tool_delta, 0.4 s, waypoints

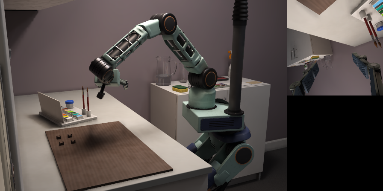R -139 300 1406, 8 43 90, -100 0 9, 96. Base. Camera 482, 0 24 97, 100 1 0

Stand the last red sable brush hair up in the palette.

R499489498501500500504 B500500500
